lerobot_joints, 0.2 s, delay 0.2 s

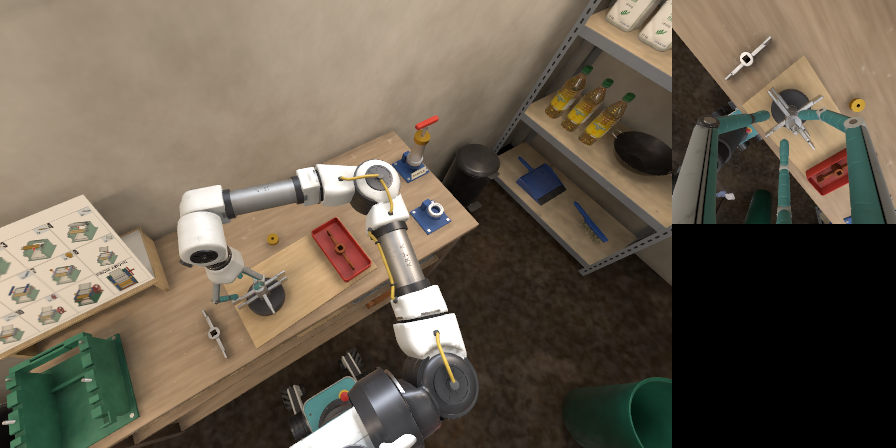R joints 107 17 -88 95 -79 95 -39, 461 66 196, 0 0 -100, 47 -88 0, 51, tips 0 -31 199, 28 16 200, -27 16 200. Torso joints 266. Camera 132 -37 1001, 41 -22 -88, -48 -88 0
{"j1.pos": 107.0, "j2.pos": 17.3, "j3.pos": -87.5, "j4.pos": 95.5, "j5.pos": -79.4, "j6.pos": 94.6, "j7.pos": -39.5, "grip.pos": 29, "thumb_x.pos": 0.0, "thumb_y.pos": -31.3, "thumb_z.pos": 199.1, "index_x.pos": 27.7, "index_y.pos": 16.0, "index_z.pos": 199.6, "middle_x.pos": -27.3, "middle_y.pos": 16.3, "middle_z.pos": 199.5, "t1.pos": 265.8}

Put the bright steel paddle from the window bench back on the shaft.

{"j1.pos": 104.3, "j2.pos": 4.1, "j3.pos": -90.3, "j4.pos": 87.3, "j5.pos": -81.9, "j6.pos": 90.6, "j7.pos": -25.0, "grip.pos": 30, "thumb_x.pos": 0.0, "thumb_y.pos": -31.6, "thumb_z.pos": 199.2, "index_x.pos": 27.9, "index_y.pos": 16.0, "index_z.pos": 199.1, "middle_x.pos": -28.4, "middle_y.pos": 16.3, "middle_z.pos": 199.1, "t1.pos": 265.7}
